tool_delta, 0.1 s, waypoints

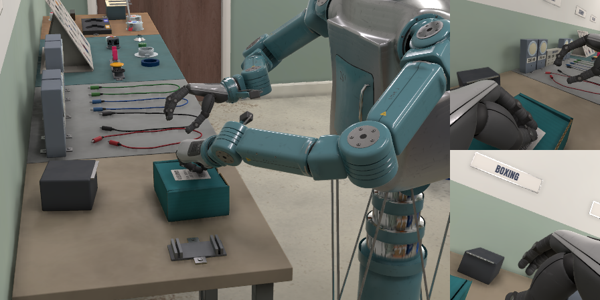R -106 587 1691, -54 71 -45, -81 -58 5, 39, tips 15 20 125, 22 74 126, 4 74 125. L -52 637 1534, 15 71 69, 96 8 -28, 0, tips 15 -41 124, 22 -51 125, 4 -48 123. Base. Camera 724, 0 36 93, 100 0 0

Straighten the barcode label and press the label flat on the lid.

R500500501500500500499t500500500i500500500 L501502499499499500500t501497499i499502499m500500500 B500500500
